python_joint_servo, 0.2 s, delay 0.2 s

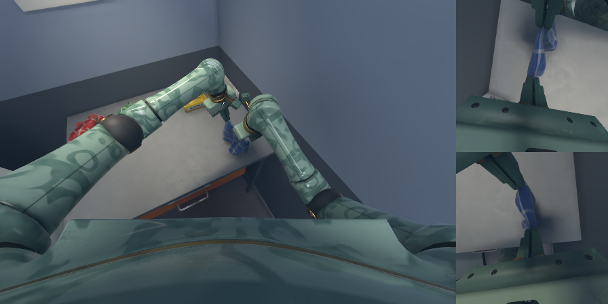R joints 26 6 -34 108 58 -124 51, 459 -55 959, 36 18 -92, 53 -85 4, 2. L joints 63 6 -61 66 88 -102 -66, 544 7 960, 8 -20 -98, -53 82 -22, 2. Torso joints 415. Base. Head 0 60. Camera 108 0 1435, 50 0 -87, 0 -100 0
right.servo_j([0.462, 0.100, -0.596, 1.893, 1.005, -2.172, 0.883])
right.gripper.move(0.002)
left.servo_j([1.101, 0.112, -1.072, 1.146, 1.537, -1.787, -1.158])
left.gripper.move(0.002)
torso.move(0.415)
base.move(0.000, 0.000, 0.000)
head.move(-0.001, 1.049)

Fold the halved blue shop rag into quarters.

right.servo_j([0.514, 0.203, -0.522, 1.837, 1.040, -2.097, 0.747])
right.gripper.move(0.000)
left.servo_j([1.145, -0.069, -1.030, 0.850, 1.407, -1.543, -1.368])
left.gripper.move(0.000)
